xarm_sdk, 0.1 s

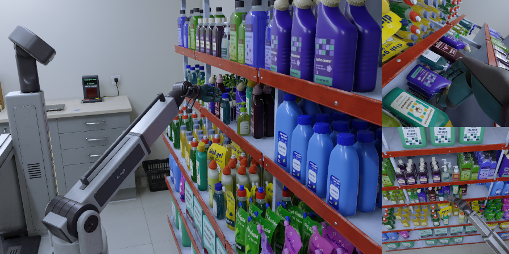R 713 490 467, 95 -11 -30, 9 99 -6, 49, tips 15 16 122, 21 79 123, 4 79 123, -13 80 120, -28 81 106. Base. Camera 174 -1163 832, 22 94 -27, 97 -24 -4
arm.set_servo_cartesian([712.6, 490.2, 466.8, -169.1, 72.2, -175.0])
arm.set_gripper_position(444)
arm.move_thumb(14.7, 15.6, 121.8)
arm.move_index(20.9, 79.3, 122.8)
arm.move_middle(4.1, 79.1, 122.9)
arm.move_ring(-12.6, 79.7, 119.9)
arm.move_little(-27.6, 80.9, 106.4)
base.move(0.0, 0.0, 0.0)

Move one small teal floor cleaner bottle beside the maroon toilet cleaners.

arm.set_servo_cartesian([714.1, 532.0, 467.7, -172.4, 75.4, -176.4])
arm.set_gripper_position(398)
arm.move_thumb(15.2, 20.6, 121.3)
arm.move_index(20.9, 75.8, 122.8)
arm.move_middle(4.1, 77.6, 122.5)
arm.move_ring(-12.6, 79.3, 119.9)
arm.move_little(-27.6, 80.3, 106.4)
base.move(0.0, -0.2, 0.0)
